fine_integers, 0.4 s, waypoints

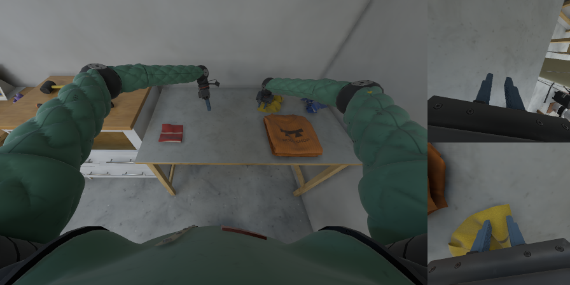R 1026 -374 833, 18 -9 -98, 45 89 0, 30. L 876 29 941, -42 -21 -89, -91 0 42, 24. Base. Head 0 53. Camera 145 -3 1552, 60 0 -80, 0 -100 0
102627,-37450,83273,6801,28611,-635,2977,87634,2851,94063,19375,-18491,-2227,2387,0,0,0,1,9192

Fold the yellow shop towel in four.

102748,-37572,81517,6686,28605,-644,3276,87593,2813,94136,19353,-18443,-2187,2387,-1,-62,-6,-13,9187
